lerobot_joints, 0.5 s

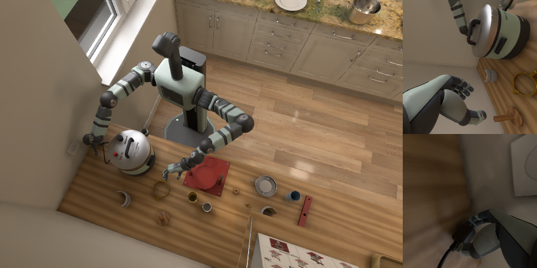R joints 107 10 13 55 59 -41 8, 547 -350 34, -45 15 -88, 37 -87 -34, 36, tips 12 15 104, 19 64 105, 4 63 105, -8 35 49. L joints 151 61 41 108 31 -17 -108, 548 249 284, 53 6 -85, -36 92 -16, 44, tips 13 -10 104, 18 -67 105, 3 -67 105, -10 -68 102. Torso joints 746. Base. Camera 709 510 1527, -33 -18 -93, -47 88 0
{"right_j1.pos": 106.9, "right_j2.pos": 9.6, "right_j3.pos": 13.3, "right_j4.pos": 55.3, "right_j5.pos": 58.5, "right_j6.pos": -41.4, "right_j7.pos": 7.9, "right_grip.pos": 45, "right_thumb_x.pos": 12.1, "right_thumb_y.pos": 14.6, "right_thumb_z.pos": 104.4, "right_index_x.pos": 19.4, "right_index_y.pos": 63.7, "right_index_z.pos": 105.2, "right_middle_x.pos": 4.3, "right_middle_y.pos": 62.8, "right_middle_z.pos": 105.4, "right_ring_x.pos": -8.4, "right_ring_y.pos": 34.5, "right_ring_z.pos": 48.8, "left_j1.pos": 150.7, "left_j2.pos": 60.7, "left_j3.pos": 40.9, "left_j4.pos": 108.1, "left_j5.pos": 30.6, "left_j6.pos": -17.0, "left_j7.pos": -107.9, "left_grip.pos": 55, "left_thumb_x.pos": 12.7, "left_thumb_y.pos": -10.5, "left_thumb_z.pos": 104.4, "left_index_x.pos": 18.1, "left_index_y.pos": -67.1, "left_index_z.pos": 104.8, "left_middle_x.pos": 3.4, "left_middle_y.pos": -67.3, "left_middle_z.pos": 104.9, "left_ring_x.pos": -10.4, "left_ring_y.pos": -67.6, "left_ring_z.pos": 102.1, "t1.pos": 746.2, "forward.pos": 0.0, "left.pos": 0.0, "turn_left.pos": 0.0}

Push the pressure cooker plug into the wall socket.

{"right_j1.pos": 129.0, "right_j2.pos": 11.9, "right_j3.pos": 17.8, "right_j4.pos": 80.8, "right_j5.pos": 61.5, "right_j6.pos": -28.1, "right_j7.pos": 8.4, "right_grip.pos": 26, "right_thumb_x.pos": 15.6, "right_thumb_y.pos": 44.3, "right_thumb_z.pos": 95.6, "right_index_x.pos": 18.0, "right_index_y.pos": 46.8, "right_index_z.pos": 101.2, "right_middle_x.pos": 4.2, "right_middle_y.pos": 46.9, "right_middle_z.pos": 100.1, "right_ring_x.pos": -8.4, "right_ring_y.pos": 35.5, "right_ring_z.pos": 46.8, "left_j1.pos": 150.8, "left_j2.pos": 60.7, "left_j3.pos": 40.9, "left_j4.pos": 108.1, "left_j5.pos": 30.6, "left_j6.pos": -17.0, "left_j7.pos": -107.9, "left_grip.pos": 55, "left_thumb_x.pos": 12.9, "left_thumb_y.pos": -10.8, "left_thumb_z.pos": 104.4, "left_index_x.pos": 18.1, "left_index_y.pos": -67.2, "left_index_z.pos": 104.8, "left_middle_x.pos": 3.5, "left_middle_y.pos": -67.4, "left_middle_z.pos": 104.9, "left_ring_x.pos": -10.4, "left_ring_y.pos": -67.8, "left_ring_z.pos": 102.1, "t1.pos": 746.3, "forward.pos": -0.1, "left.pos": 0.1, "turn_left.pos": 0.0}
